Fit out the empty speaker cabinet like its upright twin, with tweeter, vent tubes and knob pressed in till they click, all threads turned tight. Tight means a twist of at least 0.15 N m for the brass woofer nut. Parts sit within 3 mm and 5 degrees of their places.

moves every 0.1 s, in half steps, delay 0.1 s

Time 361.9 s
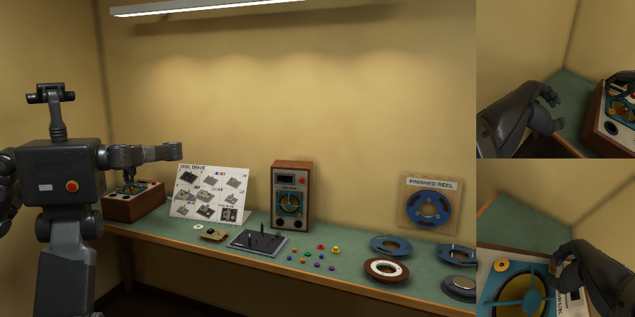C516 R340674754500600500427501569028t515526624i523568626m507568625r490540565l479539560e418613690 L279658711564571530542500409029t515475624i524432625m506431626r490460566l479461560e231676620

R502498501500426500500
R500498500500420500500e458536516
R498498499500416500500t500501500i500498500m500498500
R499502497500438500500t500505500i500495500m500494500e448526519
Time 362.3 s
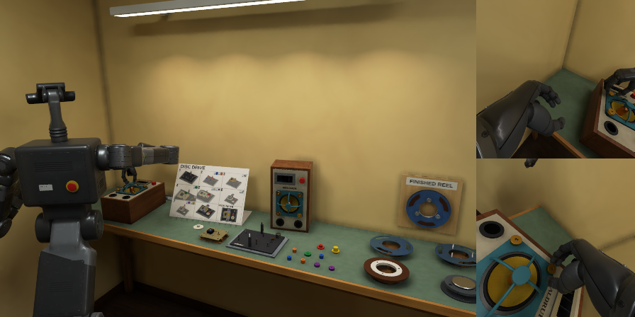C516 R341674755500600500402500520027t515526624i523568626m507568625r490540566l479539560e413618692 L279658711564571530542500409029t515475624i524432625m506431626r490460566l479461560e231676620

R499502497502472501500i500495500
R501504496t500505500i500494500m500494500
R503502499t500504500i500495500m500496500
R503502499501502498500t500501499i500498499m500498499
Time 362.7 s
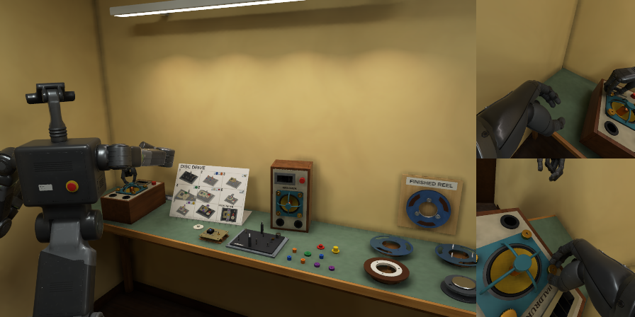C516 R340675755499600500400499499018t515530625i524563626m507563626r490540566l479539560e407622694 L279658711564571530542500409029t515475624i524432625m506431626r490460566l479461560e231676620

R503502499501504498500t501506498i499496498m499496498r500500499l500500499
R503500499500528500500t502512496i499494497m499493496r500500497l501500497
R503500499500562500500t502515496i499492498m499492497
R501498496500580500500r500500497
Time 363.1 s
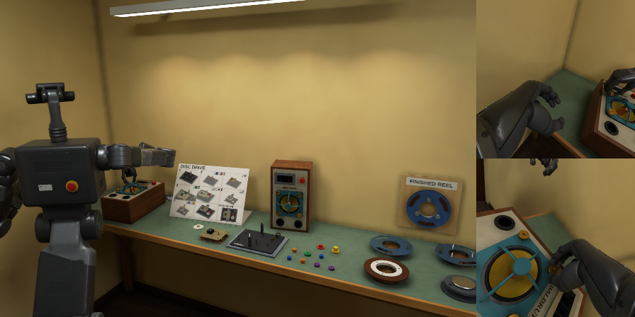C516 R340676755500600500401500514015t515532624i524562625m506561625r490540564l479539558e408622693 L279659711564571530542500409029t515475624i524432625m506431626r490460566l479461560e231676620

R501496496501580503500t501513496i498492498m500494498r500500497l501500497
R500498496499576502500m500493497
R499498497500576500500i498491497r500500497
R499498497500578500500r500500497l500500498
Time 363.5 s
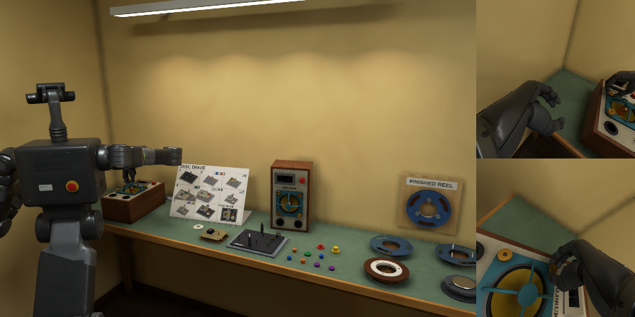C516 R340676754500600500425500566014t515533624i524562626m506561625r491540561l480539555e418619689 L279658711564571530542500409029t515475624i524432625m506431626r490460566l479461560e231676620

R499498497499580502500
R499498497499588502500
R499498497500600500500r499501498l500501498
R499498497500606500500
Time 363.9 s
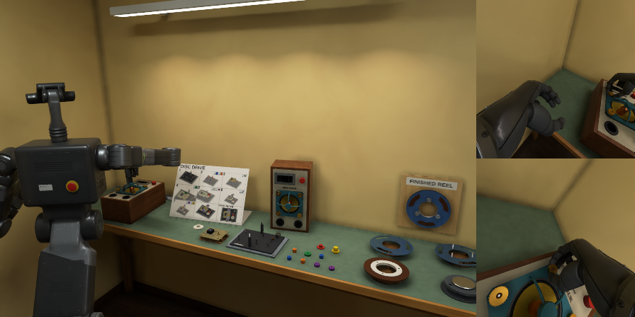C516 R340676754500600500476500597014t515533624i524562625m506561625r491540558l479539553e416621690 L279658711564571530542500409029t515475624i524432625m506431626r490460566l479461560e231676620

R498498499500610500500e417516533
R498498499500610500500
R498498499498610499500r500502499l500501499
R498498499498608499500e394512522
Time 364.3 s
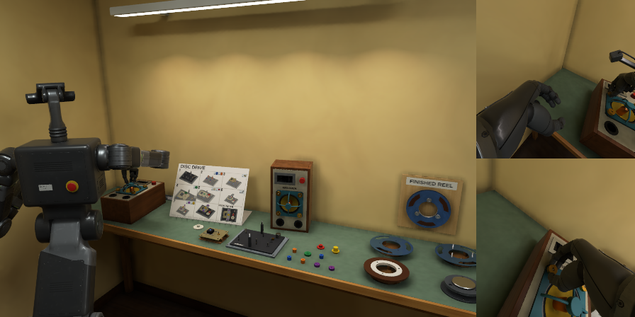C516 R340676755499600501553500585014t514532624i524561625m506561625r490541557l479540552e400625695 L279658711564571530542500409029t515475624i524432625m506431626r490460566l479461560e231676620

R499498497498608499500e394496520
R499498497498582499500e420486515
R499498497498542499500
Rt503512497i498493498m500494498r500501500l500501500
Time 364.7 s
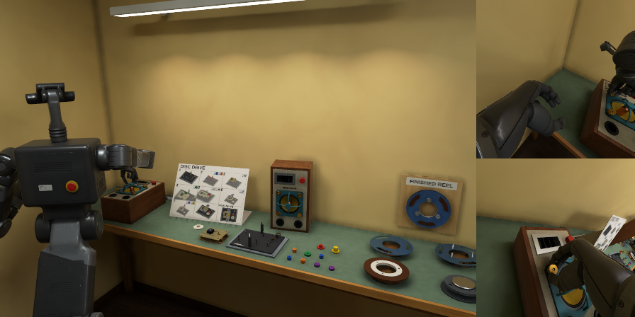C516 R340676755500600500594500535014t514532624i524561625m506561625r490542556l478541551e381625699 L279659711564571530542500409029t515475624i524432625m506431626r490460566l479461560e231676620

Rt503513496
Rt502508498i499495499m501496499
R499496497t501504499i500497499m500498499
R499494497t499500500i500499500m500500499r500499500l500499500e501488503
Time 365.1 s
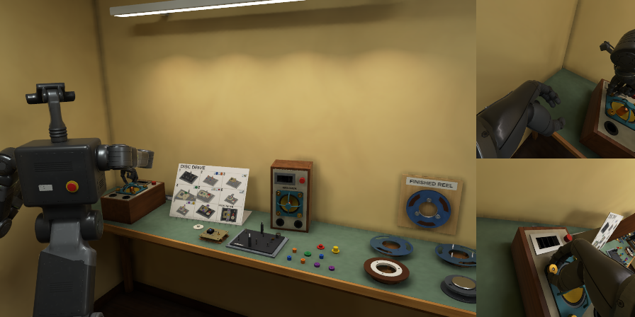C516 R340676755500600500594500534015t515532624i524562626m506561625r490543556l478542551e379625699 L279658711564571530542500409029t515475624i524432625m506431626r490460566l479461560e231676620

R501492498500490500500t499499500i500500499m499501500e511482504
R501490498500474500500t499498500i500501500m500501500e526480503
R501494496500448500500t500498500i500502500m500501500e552484498
R503494497502420501500t500496500i500503500m500503499
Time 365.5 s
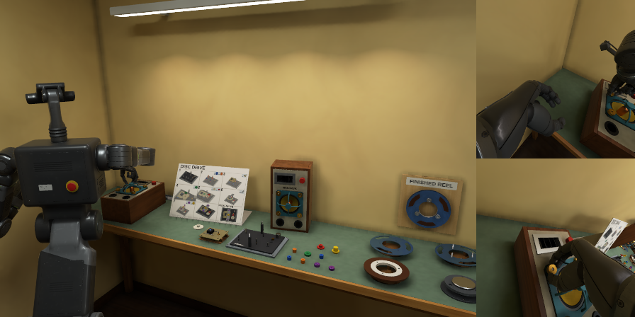C516 R340675755500600500589500546018t514531624i524564626m505564626r490542556l478541551e382622700 L279659711564571530542500409029t515475624i524432625m506431626r490460566l479461560e231676620

R503498497500402500500i500503500m500503499
R503500497500396500500i500503500m500504500
R503498497500396500500t501498500r500498503l501498503
R503496497500396500500r500499506l501498505
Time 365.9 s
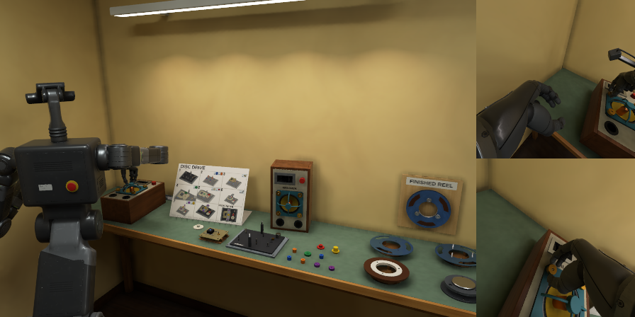C516 R340675754500600500538500593025t514527624i524567626m506567625r490542556l478541551e399619697 L279658711564571530542500409029t515475624i524432625m506431626r490460566l479461560e231676620

R503498499499398502500m501500500r500499505l501499504
R503498499499396502500i499501500l500500502
R502498501500402500500r500500502l500500502e546478479
R504496501502414501500r500500502
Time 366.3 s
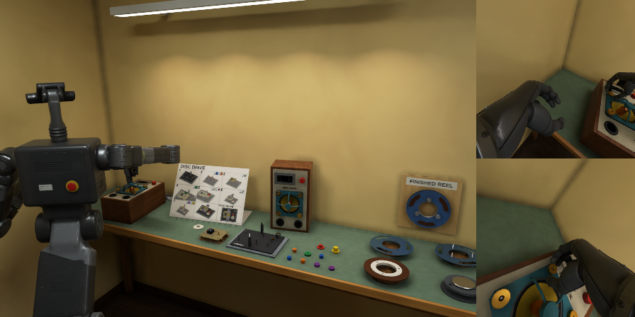C516 R340675754501600499457501590027t515526624i524568626m506568625r490541562l478539556e417616690 L279658711564571530542500409029t515475624i524432625m506431626r490460566l479461560e231676620

R503496503501422503500
R503496503499426502500r500500502l501500502
R501498503500428500500r500500502
R500498500500428500500r500500502
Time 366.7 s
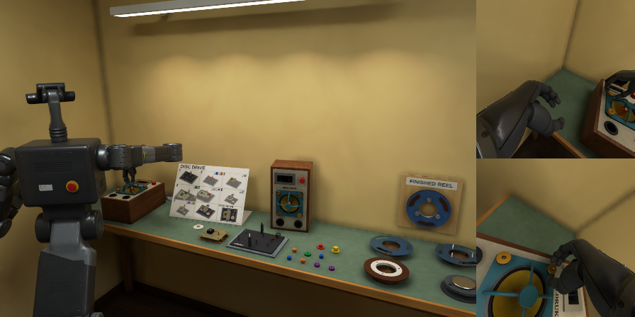C516 R341674754500600500420500559027t515526624i523568626m507568625r490541564l479539558e418615690 L279658711564571530542500409029t515475624i524432625m506431626r490460566l479461560e231676620

R500500500500422500500l500500501
R498498499500416500500i500499500l500500501
R498500499502434501500t500504501i500494500m500495500
R499502497502466501500
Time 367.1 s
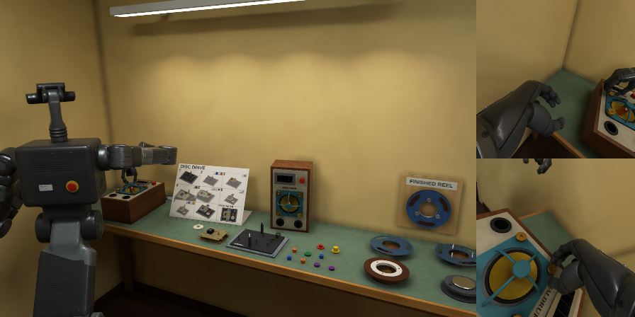C516 R340675755500600500400500503026t515527624i523567626m507567625r490541566l479539559e408620694 L279658711564571530542500409029t515475624i524432625m506431626r490460566l479461560e231676620

R501504498t500504500i500494500m500495500
R501502496t500505500i500495500m500495500
R501502498501502498500t500505498i500497499m500499499
R503500499500504500500t501510497i499495498m500497498r500500498l500500498
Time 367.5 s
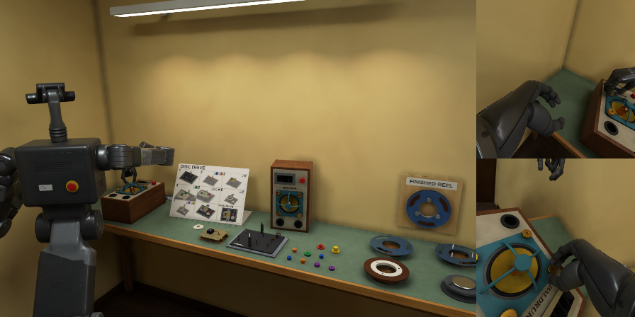C516 R340675755499600500400499499017t515530625i524562626m507562626r490541566l479539559e407620694 L279658711564571530542500409029t515475624i524432625m506431626r490460566l479461560e231676620

R503500499500526500500t502516495i499493497m499494497r500500497
R501498498500558500500i499492497l501500497
R501498496500578500500m499493498r500500497
R501498496502580501500r500500497l501501498
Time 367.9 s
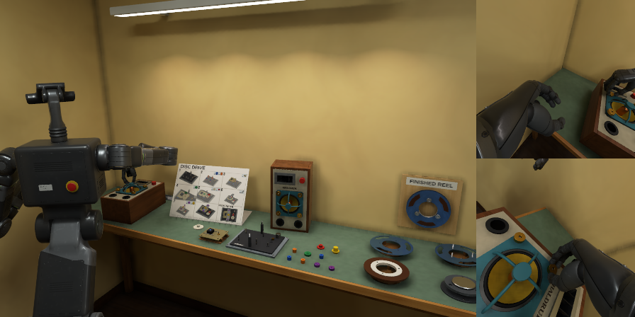C516 R340676755501600500404501527015t515532624i524562625m506562625r490541563l479539557e411620692 L279658711564571530542500409029t515475624i524432625m506431626r490460566l479461560e231676620

R499498497501576503500l501500498
R499498497499574502500r500500497l500500498
R499498497497576501500
R499498497500578500500m500493497r499501497l500500498
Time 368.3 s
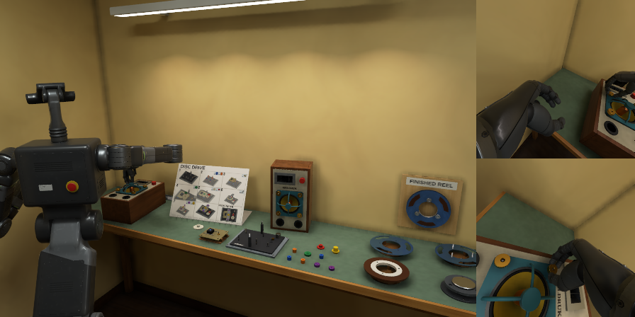C516 R340676754500600500438500578015t514532624i524562625m506563625r491540559l479539554e418616689 L279658711564571530542500409029t515475624i524432625m506431626r490460566l479461560e231676620

R499498497500582500500
R499498497499594502500
R498498499500606500500r500501498l500501499
R498498499500612500500
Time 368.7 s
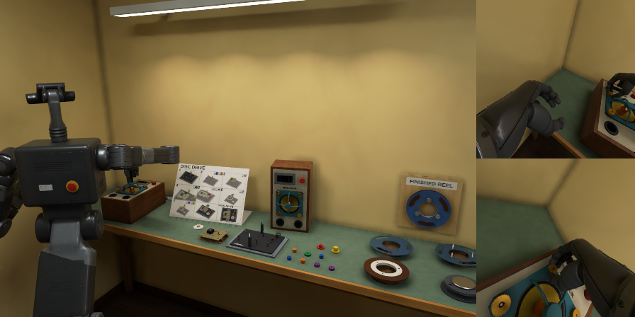C516 R340676754500600500489500599015t514532624i524562625m506563625r490541557l479540553e414618691 L279658711564571530542500409029t515475624i524432625m506431626r490460566l479461560e231676620

R498498499500612500500
R498498499500610500500t503514496i498492498r500502499l500501499e401514529
R500498500498610499500
R500498500498608499500e395508518
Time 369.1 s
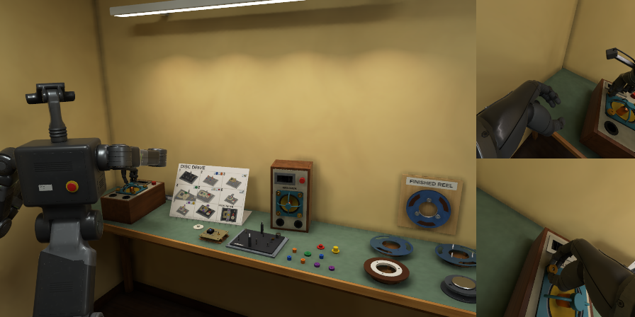C516 R340676755499600501564500577015t514532624i524561625m506563625r490543556l478541551e397623697 L279658711564571530542500409029t515475624i524432625m506431626r490460566l479461560e231676620

R499498497498594499500e407494514
R500498496498552499500
R501498496500516500500
R501498496500502500500
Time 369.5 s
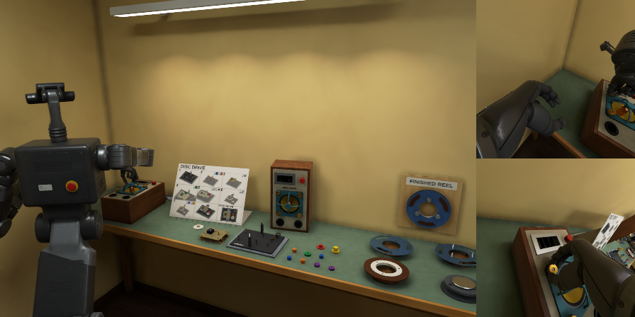C516 R340676755500600500594500534015t514532624i524561625m506563625r490543556l478541551e380623700 L279658711564571530542500409029t515475624i524432625m506431626r490460566l479461560e231676620

hold
Rt503512496i499493497
Rt502507498i499496499m500496499
R501494498t500501500i500499500m500499500e501488503
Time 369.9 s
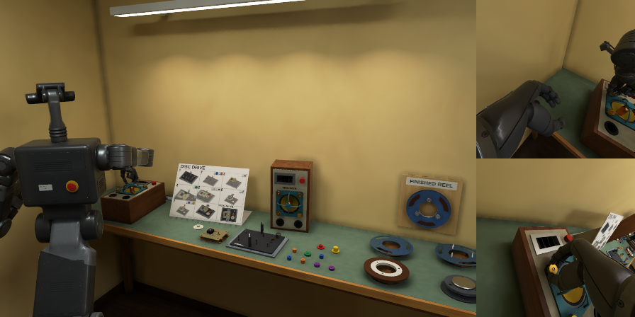C516 R340676755500600500594500534015t515532624i524561625m506563625r490543556l478541551e379623700 L279658711564571530542500409029t515475624i524432625m506431626r490460566l479461560e231676620

R501492498500494500500t500499500i500501500m500501500e507480505
R501492498500480500500t500499500i500501500m500501500e520478503
R501494496500458500500t500498500i500502500m500502500e540482500
R503494497500428500500t500497500i500502500m500502500
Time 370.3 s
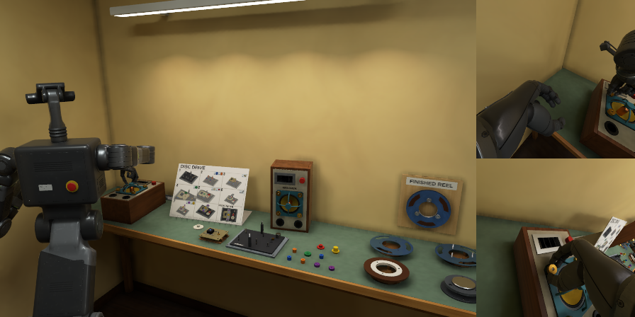C516 R340675755501600500588500548019t515530624i524564626m506565625r490543556l478541551e384619700 L279658711564571530542500409029t515475624i524432625m506431626r490460566l479461560e231676620

R503498497500406500500t500495500i499505500m500505500r500498502l500499501
R503498497500396500500m500503500r500499504l501497503
R503498497499398502500i500503500r500498507l501498505
R503498499499396502500
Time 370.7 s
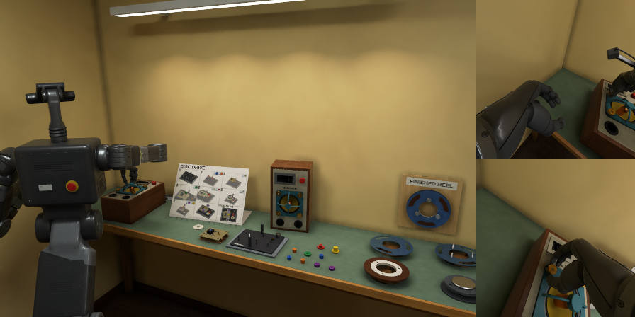C516 R340675754501600500543500590027t515526624i523568626m506568626r490542558l478539553e398617698 L279658711564571530542500409029t515475624i524432625m506431626r490460566l479461560e231676620

R503496499500396500500r500500504
R503496499502396501500r500500502l500500502e566480471
R502496501501400503500r500500502
R504496501499412502500l500500502
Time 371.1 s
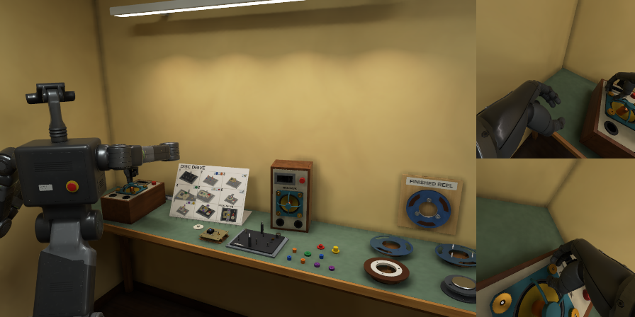C516 R340675754501600500470500595028t515526624i524569626m506568626r490541564l479539557e414614692 L279658711564571530542500409029t515475624i524432625m506431626r490460566l479461560e231676620

R501496503500422500500r500500502
R501498503502428501500r500499501l501500502
R501498503502430501500r500499501
R502498501500428500500
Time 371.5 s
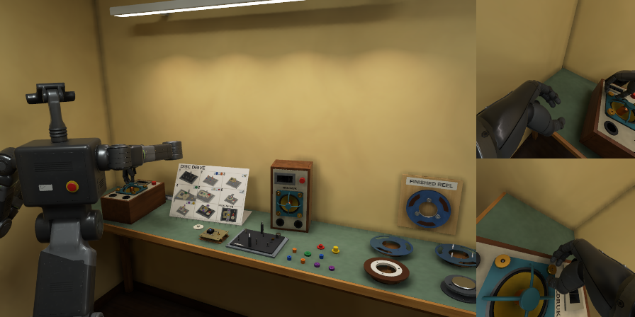C516 R340675754501600500423500563028t515526624i524569626m506568626r490541566l479539559e418612690 L279658711564571530542500409029t515475624i524432625m506431626r490460566l479461560e231676620

R500498500500424500500e465540513
R500498500500416500500
R499500497500424500500t500504500i500494500m500495500
R499500497502456501500t500505500
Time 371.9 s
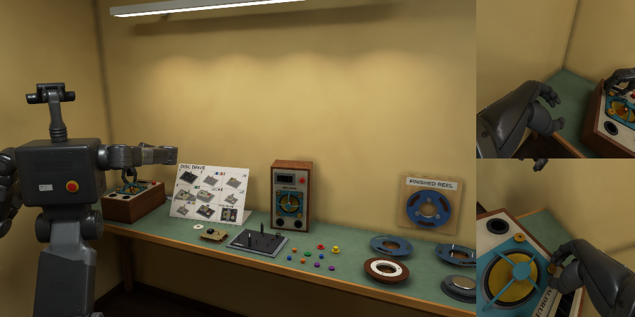C516 R341675755500600500401500512028t515526624i524569626m506568626r490540566l479539560e411619692 L279658711564571530542500409029t515475624i524432625m506431626r490460566l479461560e231676620

R499504497i500493500m500495500
R501504498t500504500i500495500m500494500
Rt500504500i500498499
R503500499500502500500t501502499i499497499m500499499
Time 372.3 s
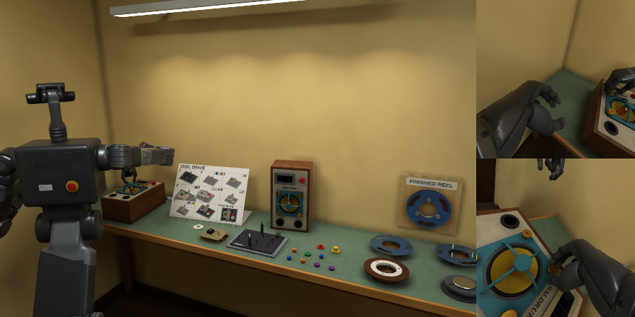C516 R340675755500600500400500500017t515530625i524562626m506562626r490540566l479539560e407620694 L279658711564571530542500409029t515475624i524432625m506431626r490460566l479461560e231676620

R503500499500516500500t501507498i499495498m500498498r500500498l500500499
R503500499500548500500t501511497i499492498m500495497r500500497l500500497
R503498497500574500500t501510497m500495498
R501498496500582500500r500500497l501500497
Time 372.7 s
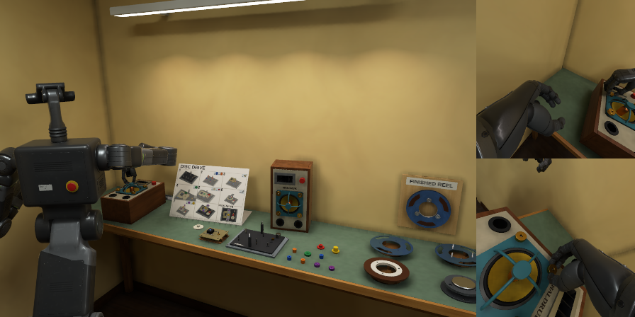C516 R340676755500600500402500522015t515532624i525562626m506561625r490540564l479539558e410620692 L279658711564571530542500409029t515475624i524432625m506431626r490460566l479461560e231676620

R500498496499580502500t502510497i498491497m500495498r500500497l501501497e534490483
R499498497499576502500t502512496m500494497
R500498496500576500500t503513496i498491497r500500497l500500498
R500498496501576498500l500500498
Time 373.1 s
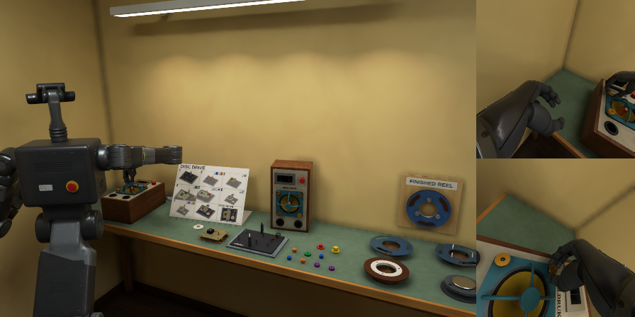C516 R340676754500600499430500572014t514532624i525561626m506561625r491540561l479540554e418618689 L279658711564571530542500409029t515475624i524432625m506431626r490460566l479461560e231676620

R499498497500582500500t503512496r500501497l500500498
R499498497500594500500
R499498497500604500500
R499498497500608500500r499501499l500501499
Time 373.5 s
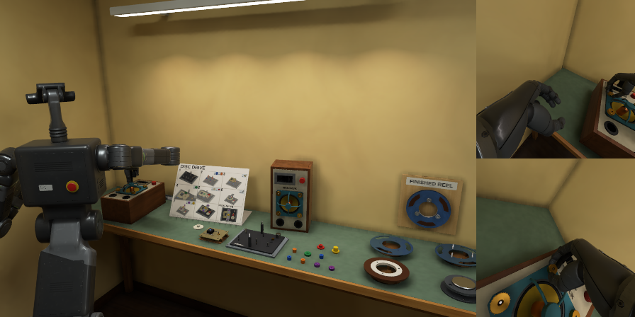C516 R340676754500600500486500599014t515533623i525562626m506561625r491541558l479540552e415620690 L279658711564571530542500409029t515475624i524432625m506431626r490460566l479461560e231676620

R498498499500608500500e413516532
R498498499499610497500
R498496499499610497500r500501499l500501499
R498498499498610499500e392510520
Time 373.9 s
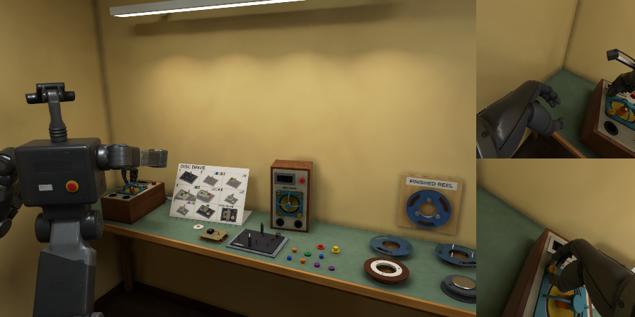C516 R340676755499600500561500579014t514532623i525561625m506561624r490542557l479541552e398624696 L279658711564571530542500409029t515475624i524432625m506431626r490460566l479461560e231676620

R499498497498600499500e404490517
R499496497498560499500
hold
R500496496500504500500
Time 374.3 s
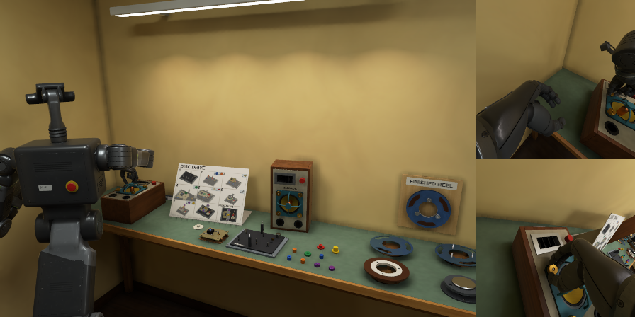C516 R340676755500600500594500534014t514532623i525561625m506561624r490542556l478541551e380624699 L279659711564571530542500409029t515475624i524432625m506431626r490460566l479461560e231676620

hold
Rt504513496m500495498r500501499
hold
hold
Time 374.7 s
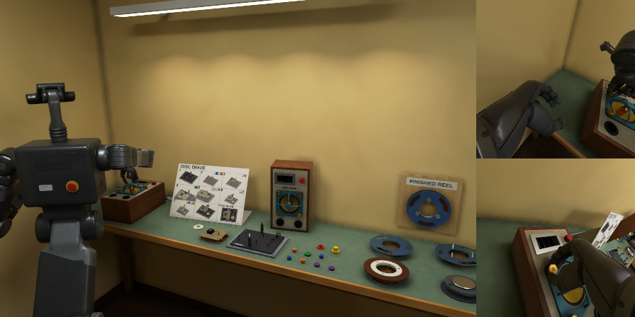C516 R340676755500600500594500534014t515532623i525561625m506561624r490543556l478541551e379624700 L279658711564571530542500409029t515475624i524432625m506431626r490460566l479461560e231676620

Rt501506499i499496499m500497500
R501494498t499500500i500499500m500500499r500499500e501486503
R501492498500490500500t499499500i500501500m500501500e511476506
R501492498500474500500t500498500i500501500m500502500e524478505
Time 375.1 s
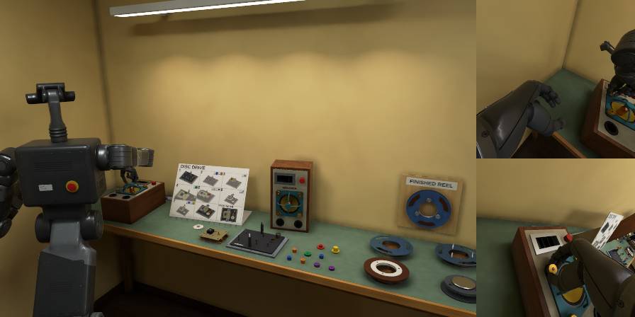C516 R340675755500600500593500536016t515531624i525563626m506563625r490542556l478541551e380621700 L279658711564571530542500409029t515475624i524432625m506431626r490460566l479461560e231676620

R501494498500448500500t500497500i500502500m500502500e548486499
R501494498500420500500t500496500i500503500m500503500
R503498497500402500500t500498500i500503499m500503499
R505498498500398500500
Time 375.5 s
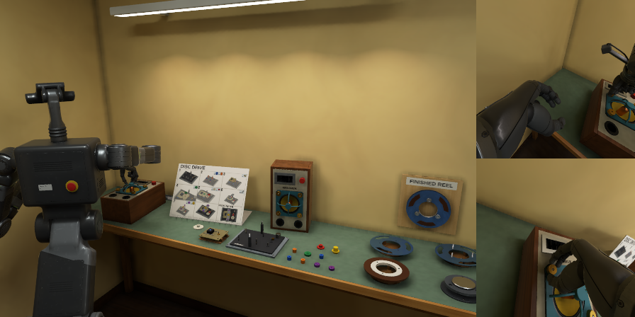C516 R339675755500600500569500572022t514528624i525565626m506565625r490542556l478541551e389619699 L279658711564571530542500409029t515475624i524432625m506431626r490460566l479461560e231676620

R505498498500398500500t500499500i499503500m500502500r500500503l500500503
R503498497500398500500t500498500r500499503l500499503
R503498497500398500500m500501501r500498507l501498506
R503498499499396502500t501498501r500500505l500499504e564482471
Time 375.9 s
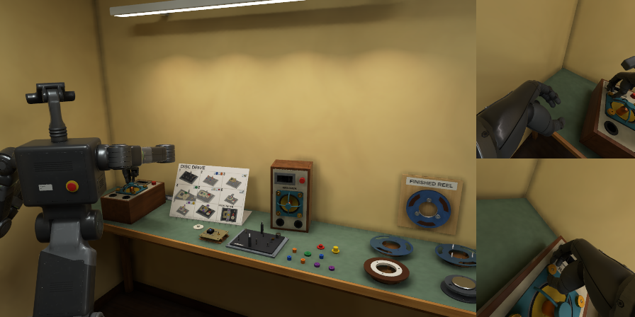C516 R340675754501600500501500600026t514527624i524568626m506568625r490541559l478541553e408617694 L279658711564571530542500409029t515475624i524432625m506431626r490460566l479461560e231676620

R502496501499404502500r500499503l500500503
R504496501499416502500r500500502l500500502
R501498503501424503500r500500502
R501498503502428501500r500500502
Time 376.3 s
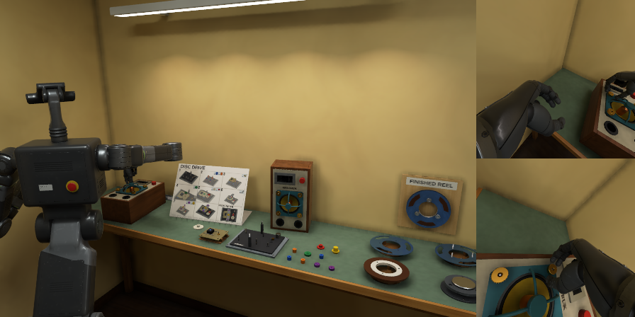C516 R340675754500600499433501574028t515525625i524568626m506568625r490541564l478540558e418614690 L279658711564571530542500409029t515475624i524432625m506431626r490460566l479461560e231676620

R502498501502430501500r500500502l500500501
R502498501500428500500
R500498500500422500500
R498498499500416500500e444538520
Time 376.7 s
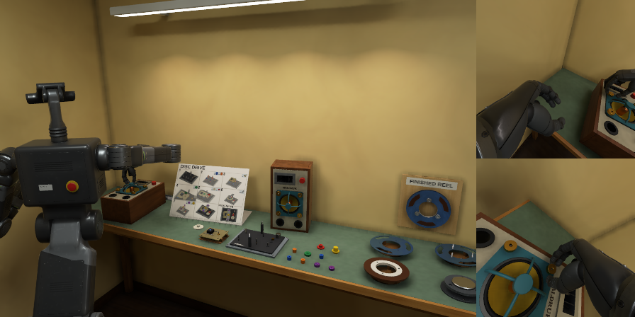C516 R341675755500600500405500530028t515525625i524568626m506568625r490540566l478540559e414617691 L279658711564571530542500409029t515475624i524432625m506431626r490460566l479461560e231676620

R498500499500432500500t500506500i500494500m500495500l501499501
R499504497500464500500
R501502498t500506500i500493500m500495500
R501502496t500505500i499495500m500495500
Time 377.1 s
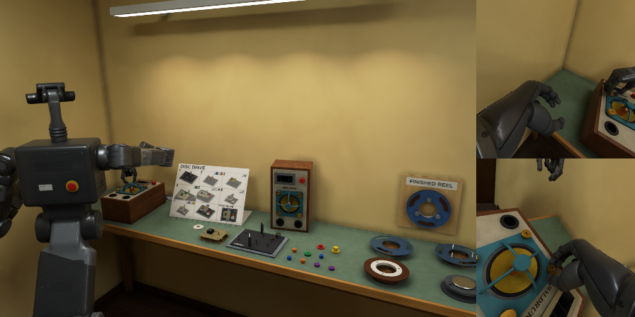C516 R340675755500600500400500499018t515530625i524563626m506564625r490540566l479539560e406621694 L279658711564571530542500409029t515475624i524432625m506431626r490460566l479461560e231676620

R501502496501502498500t500504499i499497499m500499499
R501502498501504498500t501509497i499496498m500497498r500500498l500500498
R503500499500522500500t501514495i499493497m500495497r500500497
R503500499500554500500t501515495m500494498l501500497
